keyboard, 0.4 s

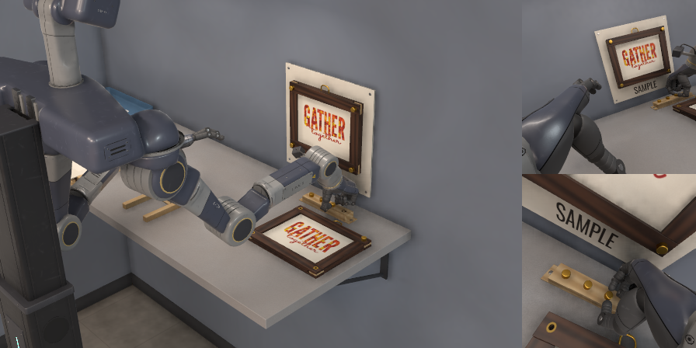R 170 1029 1777, -14 98 15, 73 0 68, 9, tips 18 29 106, 18 63 108, 6 44 74, -10 40 66, -21 39 59. L -176 931 1869, 71 70 0, -59 59 -54, 96, tips 15 36 106, 21 -129 107, 4 -130 108, -12 -131 104, -31 -125 83. Base. Camera 1964, -1 46 89, 100 3 0

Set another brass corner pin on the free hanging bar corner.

R> x8 thumb 0 3 0 index 0 -6 0
